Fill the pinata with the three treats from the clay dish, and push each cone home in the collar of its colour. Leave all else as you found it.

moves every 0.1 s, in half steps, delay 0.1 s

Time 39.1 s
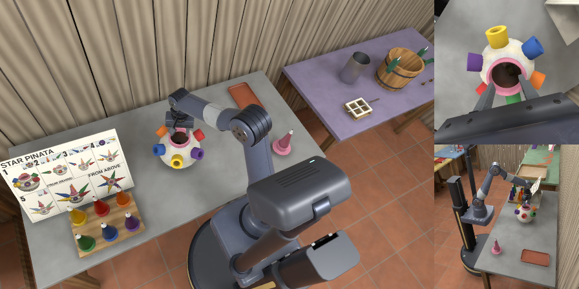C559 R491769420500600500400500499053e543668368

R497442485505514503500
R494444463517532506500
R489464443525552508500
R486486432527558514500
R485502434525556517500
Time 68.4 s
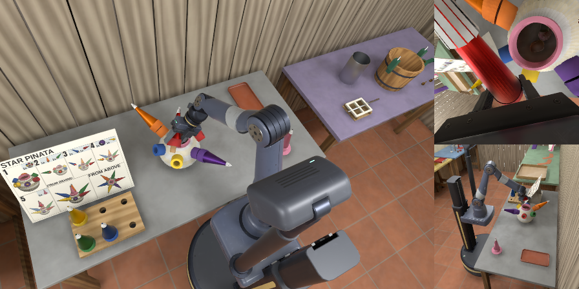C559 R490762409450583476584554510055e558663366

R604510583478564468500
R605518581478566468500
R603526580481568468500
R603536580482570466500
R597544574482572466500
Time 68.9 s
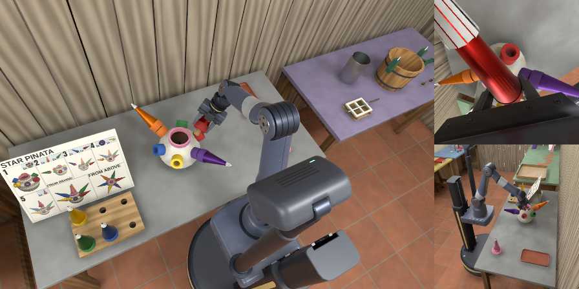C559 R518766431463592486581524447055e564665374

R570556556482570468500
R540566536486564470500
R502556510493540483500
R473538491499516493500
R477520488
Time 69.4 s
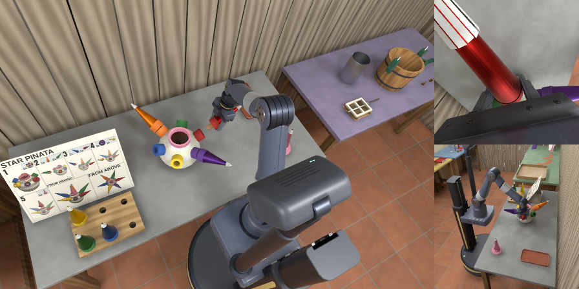C559 R529780440478597489546500411055e561671383

hold
hold
hold
hold
R497504496
R493508492
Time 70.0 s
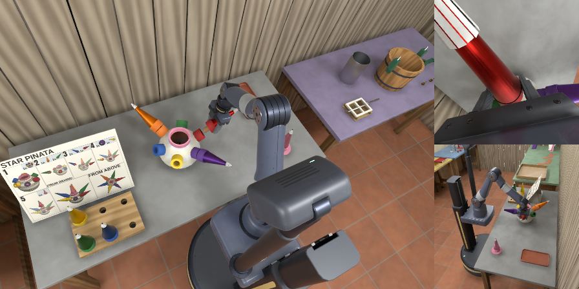C559 R527782439479597489546500411055e560671383

R488510489
R483510489
R480512490
R479514489
R479512489
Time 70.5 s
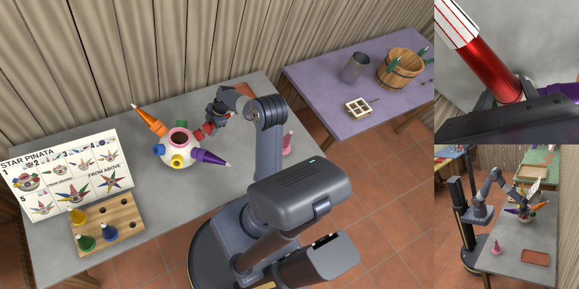C559 R523785436479597489546500411055e558672383

R483510489499500502500
R488506492
R491502495
R496500498
hold
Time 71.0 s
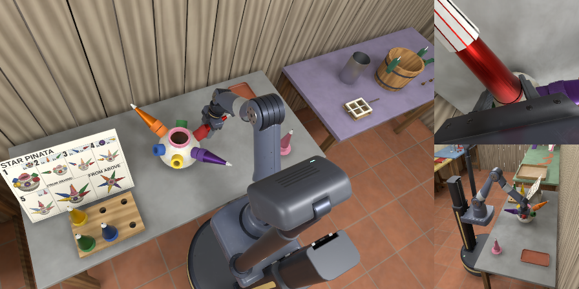C559 R520786435479597489546500411055e556672384

hold
hold
R496500498500500500518
hold
hold
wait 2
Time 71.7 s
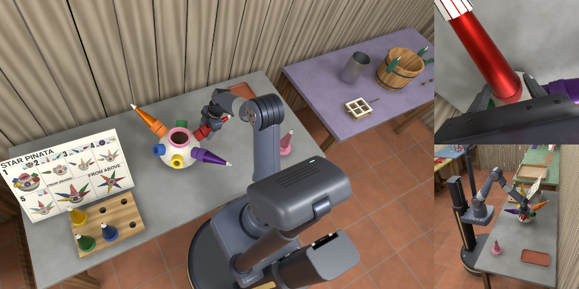C559 R519786435479597489546500411073e556672384

hold
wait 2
R506478501500500500504
R512456504
R513446505
R510442503501496503500
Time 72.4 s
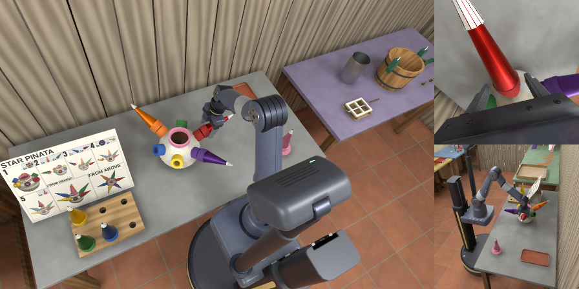C559 R521778435479597489546500411077e559669380

R497432489501478507500
R479426471503456513500
R458446451505436521500
R442468434507422526500
R433488425508420529500
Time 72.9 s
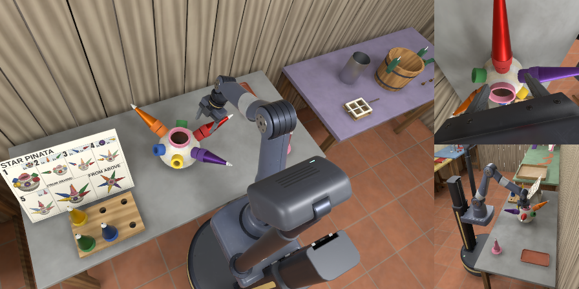C559 R513763426471594481580513442077e560664371

R430496421509420531500
R427504420509420534500
R428508418510420537500
R428512418512420538500
R429514419512422538500
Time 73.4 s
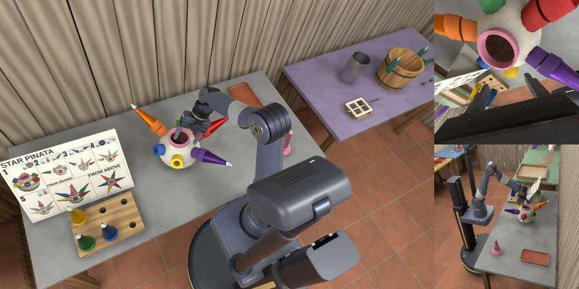C559 R493764404463586465589544514077e554664367

R428516420513424540500
R428520420517424542500
R430524421518426543500
R428524420517426545500
R429526423516426547500
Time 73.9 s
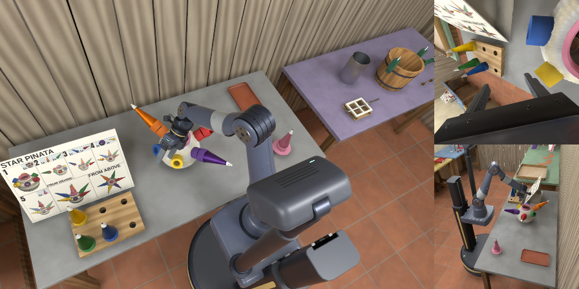C559 R473769382462578450534562571077e543668367

R431528424518428548500
R432530422519430550500
R433530421519430550500
R431534420520430553500
R432538418519432555500
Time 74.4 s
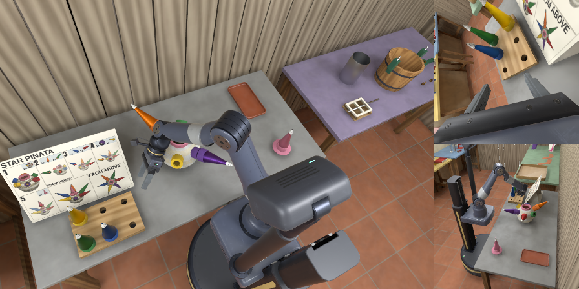C559 R454777360466571439453544577077e527677365

R434542414519436555500
R435548413518440552500
R441556413516450544500
R451560416512464533500
R464554434506480519500
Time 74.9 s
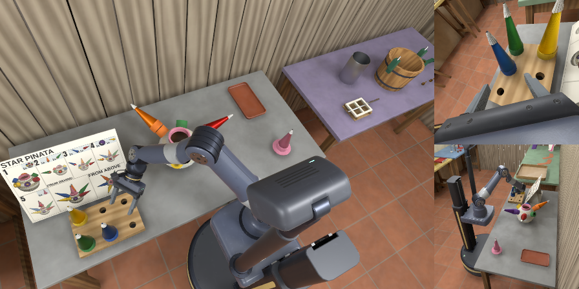C559 R437791336470567432410503543077e510689357

R479542458501494507500
R490524479
hold
hold
R502500501
hold
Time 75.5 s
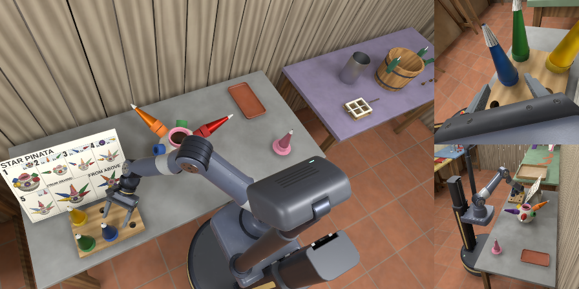C559 R434796330470567432409500541077e506694355

hold
R495514488
R486526475
R483534467502498501500
R483534467
R487532469500500500500
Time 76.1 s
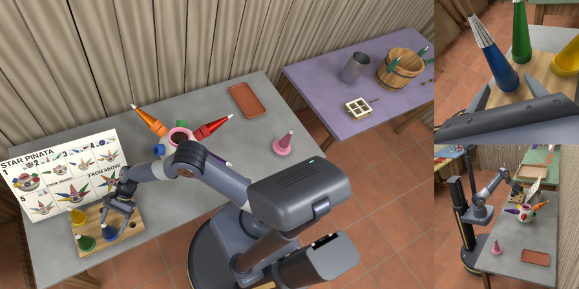C559 R430803324470567432408500540077e501699352

R488528471
R492520480
R496514487
R497508492
hold
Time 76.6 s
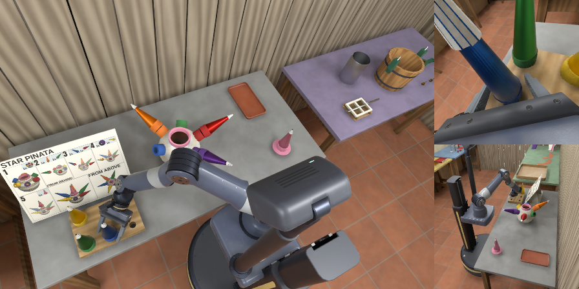C559 R428808319470567432408500540077e498703349

hold
hold
R502500501500500500464
hold
hold
hold
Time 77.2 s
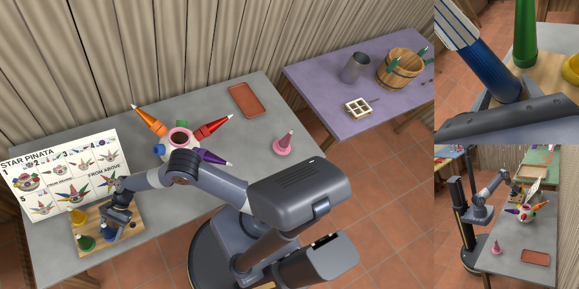C559 R428808319470567432408500540056e498703349

hold
hold
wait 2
R502476501
R502454501
R503440504501500498500
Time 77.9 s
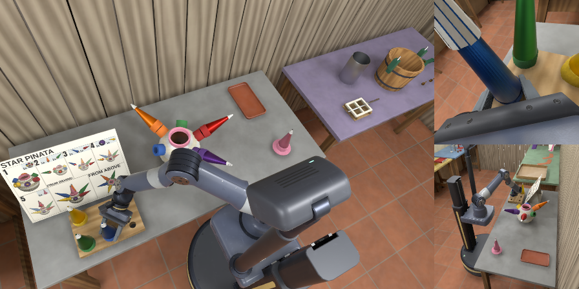C559 R428805319470567432409500540055e500700349

R503434511503500495500
R507424539510504485500
R512422573515510474500
R518438601525516465500
R522456619533520458500
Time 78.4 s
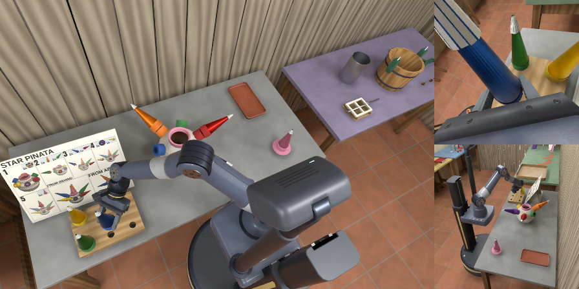C559 R429785330477576440411509546055e509688351

R524468629538524457500
R528476634543528457500
R532480635546530458500
R533484636549532462500
R539490635549532467500
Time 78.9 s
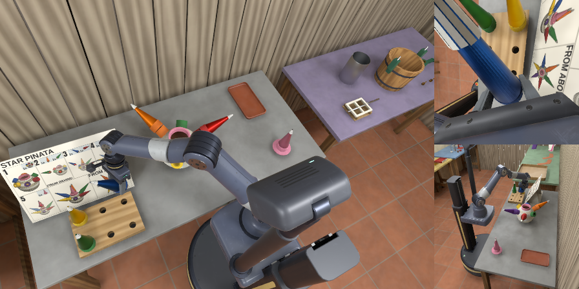C559 R437777366501597476433518571055e511688357

R545496631547530470500
R550508622541526476500
R555518607533520483500
R554526575521510490500
R544526541
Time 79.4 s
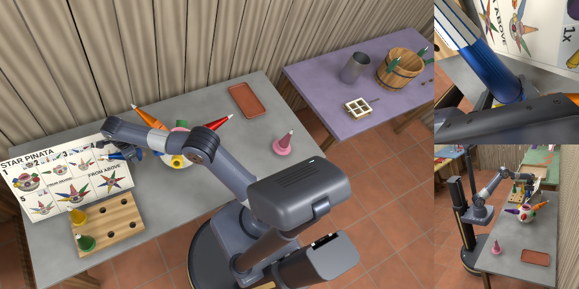C559 R450778398521597509454502589055e511690363

R527516518503500499500
R511506505
hold
hold
hold
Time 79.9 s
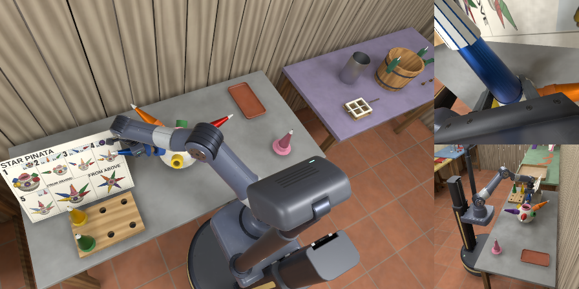C559 R455781401522597511455500589055e512689364

R507506499
R513510500
R516512504
R519512507
R521512511
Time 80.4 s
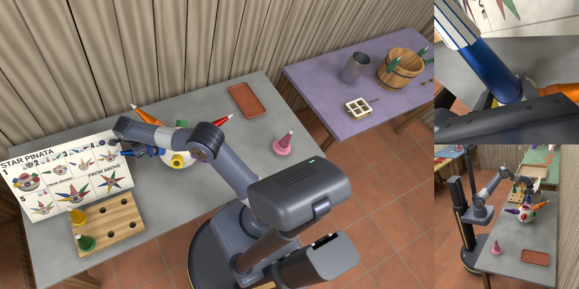C559 R458784402522597511455500589055e513688364

R523512512
R522512509
R517510506
R513506505
R510504503
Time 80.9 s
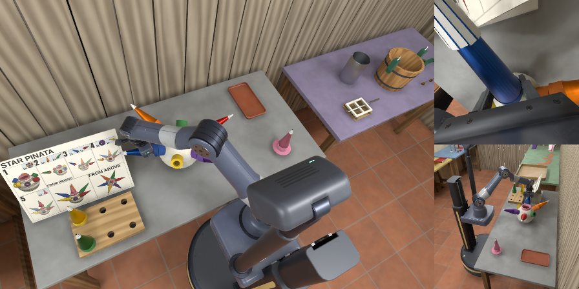C559 R462786405521597511454500589055e515687366

hold
R506502501
hold
hold
R506502501500502500518
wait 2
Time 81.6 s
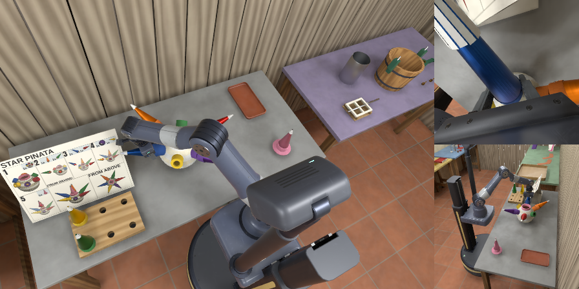C559 R463787405521597511454500589063e516686366

hold
hold
hold
R496480498500500500503
R491460495
R490450493
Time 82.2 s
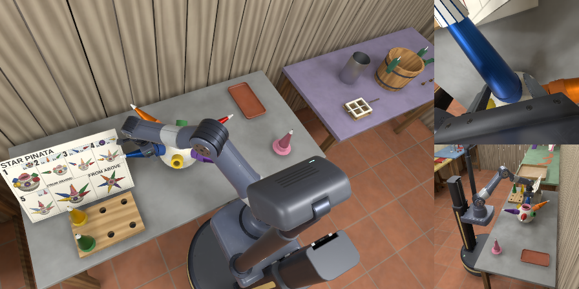C559 R462784405521597511455500589076e516685365

R487446491
R471440483495496509500
R450438470490492520500
R426450451482486536500
R408474435474482547500
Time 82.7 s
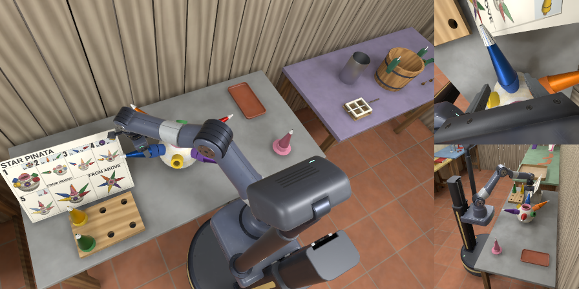C559 R453768399510599507451499587076e519681361

R401492422469480552500
R404508415468482553500
R412524405467486551500
R421538401465492547500
R431550402466496541500
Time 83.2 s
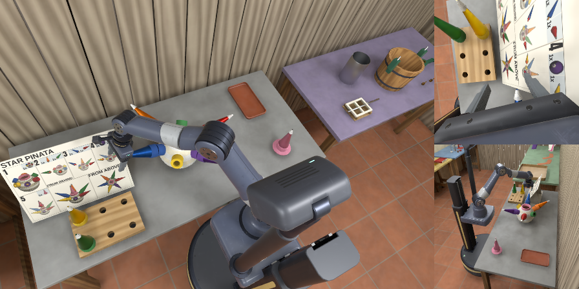C559 R427769376466591477439497579076e518682360

R439556404470498536500
R442562407474502529500
R444568413479504523500
R447570423485504517500
R450568436490504511500
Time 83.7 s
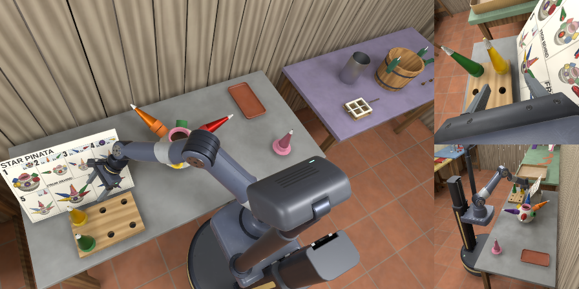C559 R410785351443571458440499580076e506693356

R458556454495504506500
R469542468
R485524486
hold
hold
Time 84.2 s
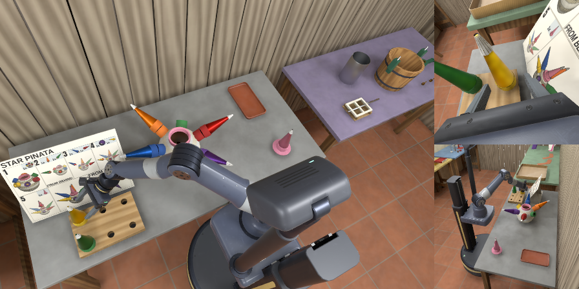C559 R401796342440567457441500581076e499702353

hold
hold
R498516490
R494530481500498500500
R489536478
R483532480
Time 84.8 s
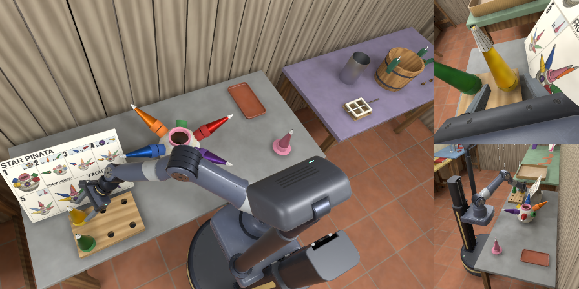C559 R400801339440567456441500581076e497706352

R481530481
R481524484
R486518488
R490512493
hold
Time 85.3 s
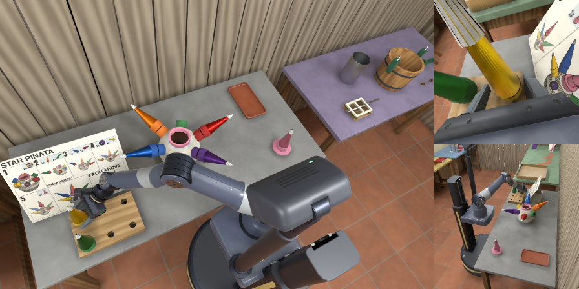C559 R395807335440567456441500581076e493713349

hold
hold
hold
R501500498500500500465
hold
R502500501
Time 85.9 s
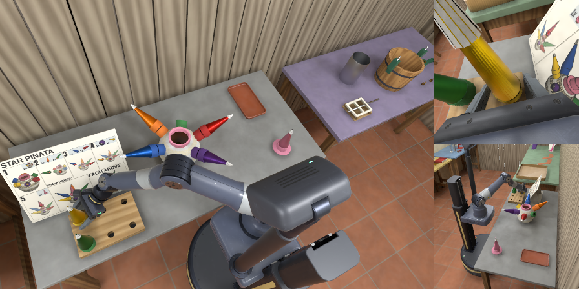C559 R394808335440567456441500581067e493713349

hold
hold
hold
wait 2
R503476499
R503452499
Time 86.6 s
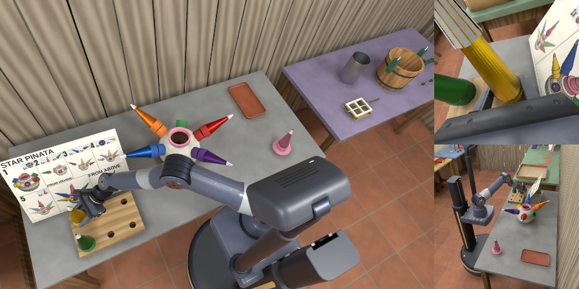C559 R394807335440567456441500581054e494712349

R506436501501498498500
R519432503504494497500
R552426509515484492500
R588430516528472485500
R616446524535462480500
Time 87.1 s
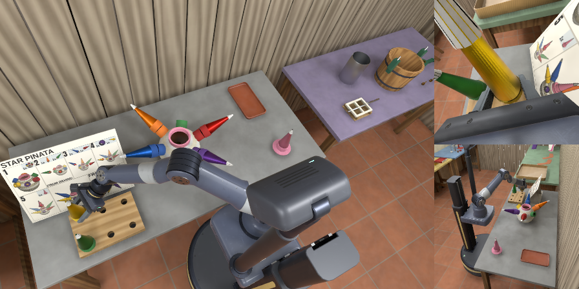C559 R402789336447573457434496575054e503694349

R631466529540458475500
R638478533541456474500
R641482536541456472500
R641486541541456472500
R639488544541456469500
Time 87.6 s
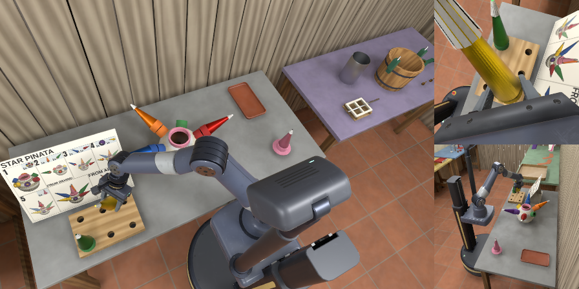C559 R438780344480594473409492540054e520676346

R636490550539458468500
R635488556540458466500
R632490563538458466500
R624494573536460465500
R609506585532464469500
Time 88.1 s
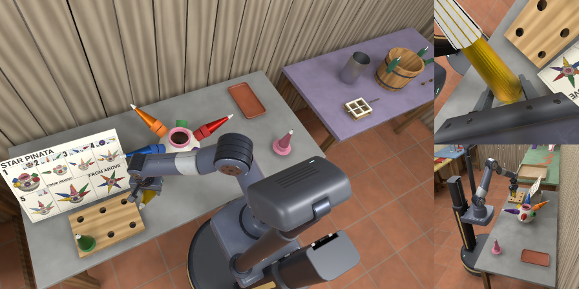C559 R474777359513599507401513502054e534667343

R586516591524472474500
R553524581514484482500
R521526560506494492500
R508518533
hold
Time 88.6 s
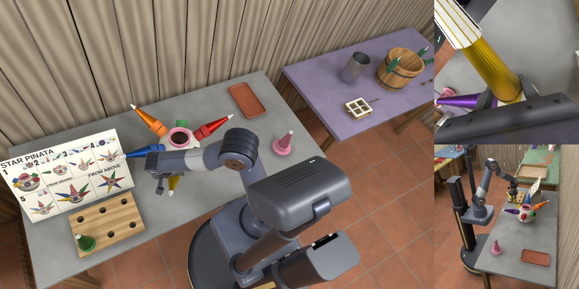C559 R490781379527593525405530488054e533668348

R502502501
hold
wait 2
R503502504
R504502509
R505506516
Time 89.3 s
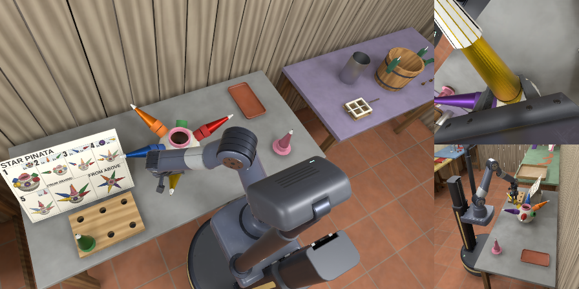C559 R490782379527593525405530488054e533668348

R503510520
R502512523
R501512525
R502514523
R501510516
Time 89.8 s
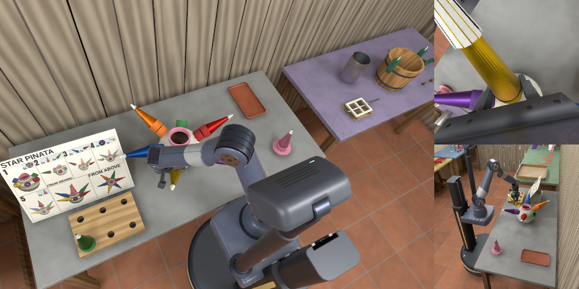C559 R491785385527593525405530488054e531670352

R501506512
R501504507
R501504507
hold
hold
R501504507502500501518
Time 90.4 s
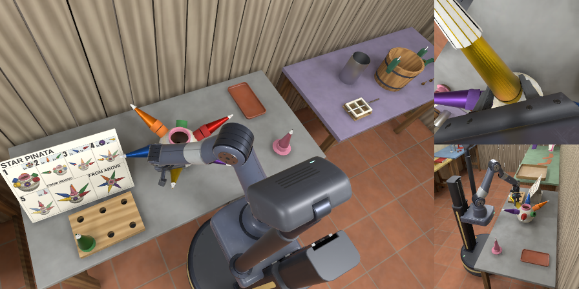C559 R491785387526593524405530488054e531670352

hold
hold
hold
R501500498
hold
hold
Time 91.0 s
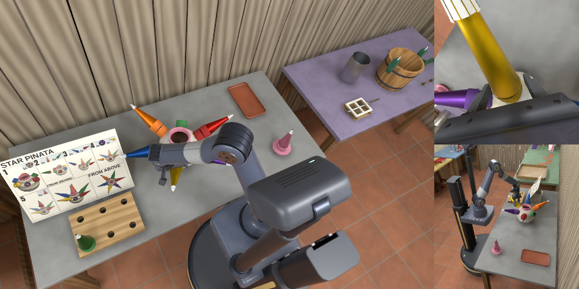C559 R491786388526593525405530488072e531670353

hold
R496480495500500500504
R490460488
R488450485
R484448483498502499500
R465446471491506504500
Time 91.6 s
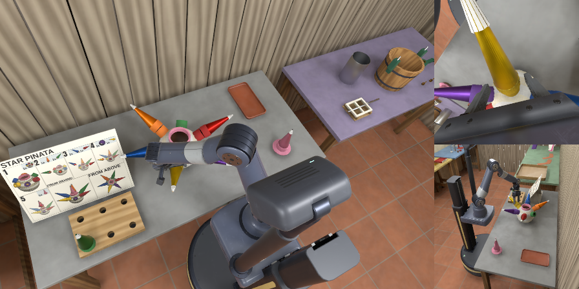C559 R489777385526593525405530488076e535667349

R446450452481510511500
R424472434468518518500
R404498419458524521500
R398518414452526523500
R395528412450528524500
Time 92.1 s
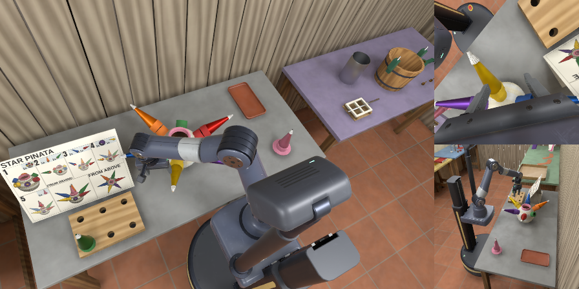C559 R468770369514599496401514498076e529670350

R396534413448530523500
R397536416449530521500
R396538417450528519500
R398540418451528517500
R404542419453528516500
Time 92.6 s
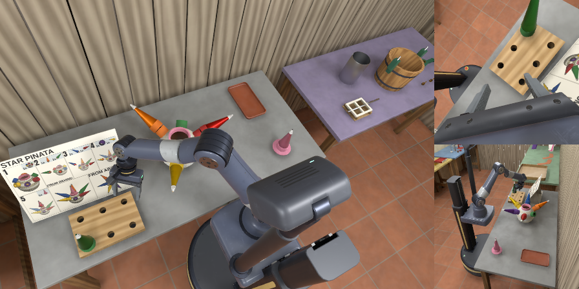C559 R440779346489587452402500521076e513684354

R411546420459526515500
R423554422468520510500
R439558426478514507500
R460552441489510503500
R477542457
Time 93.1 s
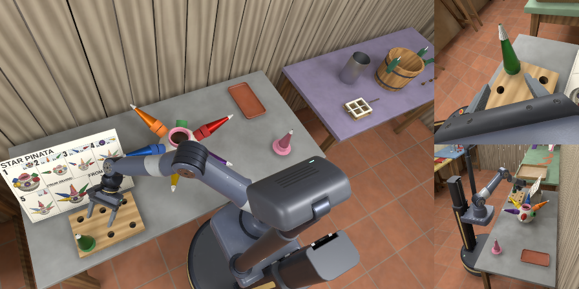C559 R419792325472568432408500539076e500700350

R490524479499502502500
hold
hold
hold
hold
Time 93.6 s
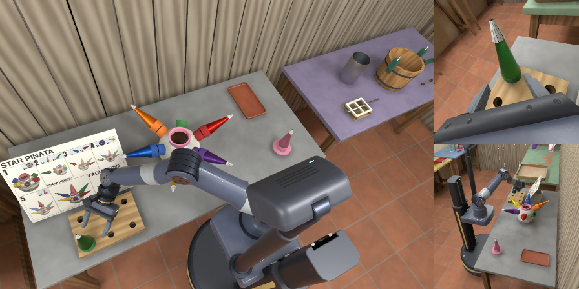C559 R416796321470567432408500540076e498703349

R488512489
R473526477
R472534467498500499500
R475534465
R482534466
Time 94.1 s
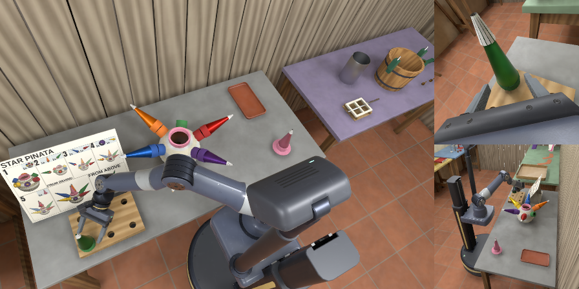C559 R410803314471567432408501540076e494711346

R487530469
R491522478
R495516484
hold
hold
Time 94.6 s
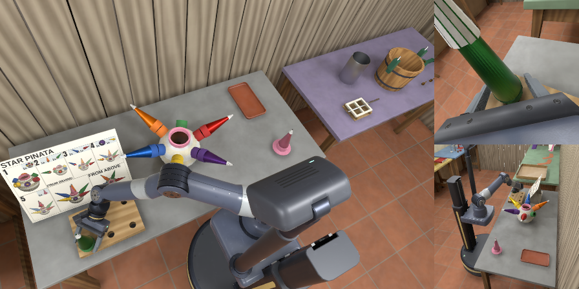C559 R408808309470567432408501540076e491716343

hold
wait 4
R502500501500500500464
hold
hold
hold
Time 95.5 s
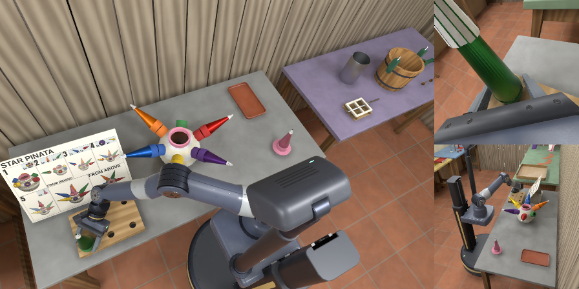C559 R408808309470567432409501540060e491716343

hold
hold
hold
hold
R502476501
R502452501
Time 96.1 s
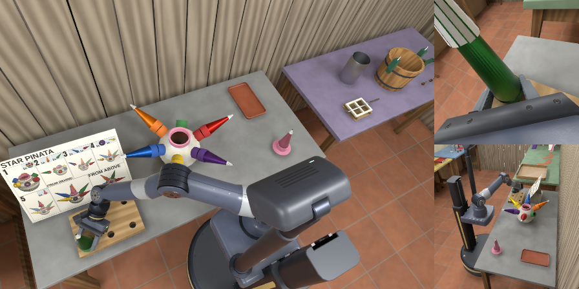C559 R408806309470567432409501540054e492715343

R503438504
R508432511499504497500
R523420534496510487500
R536414561493518474500
R548424581491524464500
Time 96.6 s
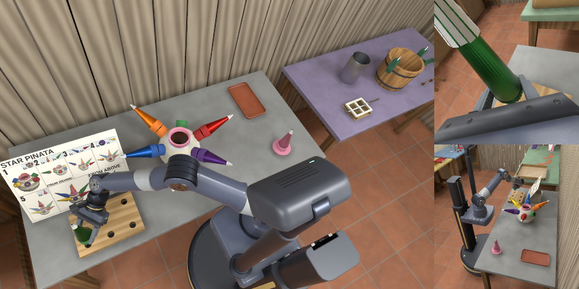C559 R412786316471568432413511548054e499700346

R557436595490528459500
R561450601489530456500
R563456604491532457500
R564460607491534457500
R564464607491536457500
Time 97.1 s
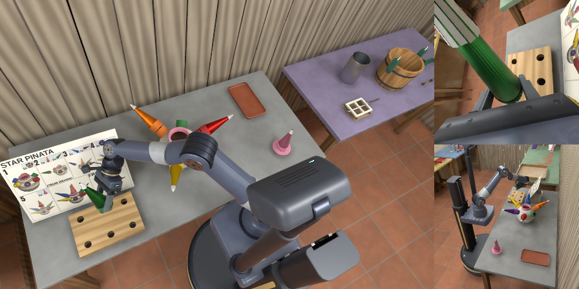C559 R428772344478571433442546567054e511688358

R565468610492536458500
R565470610494536459500
R564472612493538461500
R561476612495540461500
R560482614497540462500
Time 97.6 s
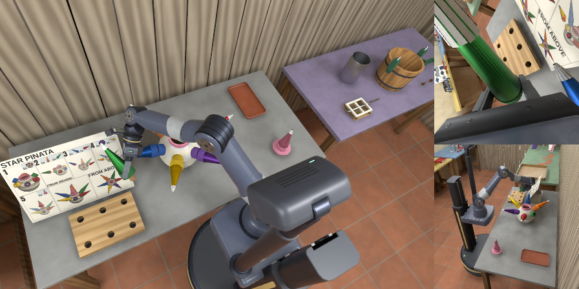C559 R446763374481574435490564576054e521684371

R558486615498540465500
R554494618499540466500
R551500619501542467500
R551506620502542470500
R551510620506542471500
